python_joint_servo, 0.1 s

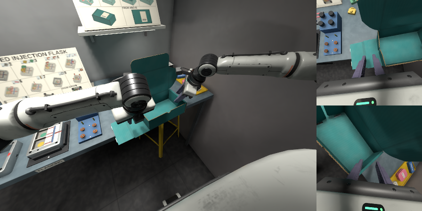R joints 112 66 -119 110 78 -55 -7, 543 -315 867, 47 8 -88, 74 -59 34, 51. L joints 87 4 -85 101 61 -101 101, 460 -42 883, 45 6 -89, 13 -99 0, 26. Torso joints 280. Base. Head -22 44. Camera 146 -31 1253, 67 -27 -69, -38 -93 0
right.servo_j([1.957, 1.145, -2.074, 1.918, 1.358, -0.968, -0.116])
right.gripper.move(0.051)
left.servo_j([1.510, 0.066, -1.487, 1.764, 1.061, -1.766, 1.761])
left.gripper.move(0.026)
torso.move(0.280)
base.move(0.000, 0.000, 0.000)
head.move(-0.389, 0.766)

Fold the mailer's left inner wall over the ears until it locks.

right.servo_j([1.946, 1.138, -2.068, 1.904, 1.393, -1.002, 0.084])
right.gripper.move(0.046)
left.servo_j([1.554, 0.117, -1.552, 1.891, 1.087, -1.753, 1.859])
left.gripper.move(0.025)
